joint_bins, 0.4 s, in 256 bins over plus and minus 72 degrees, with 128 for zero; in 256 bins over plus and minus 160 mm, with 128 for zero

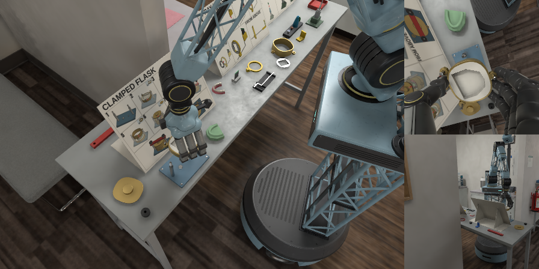R joints -32 33 1 118 -2 30 -105, 538 304 151, -1 -2 -100, -76 65 -1, 90, tips 0 -61 176, 30 58 178, 0 53 178, -30 49 178. Torso joints 655. Base. Camera 303 749 924, 20 -53 -83, -93 -36 0

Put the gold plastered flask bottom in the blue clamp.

127 139 128 126 127 119 131 126 128 128 128 128 128 128 128 128 128 128 128 128 128 128 128 128
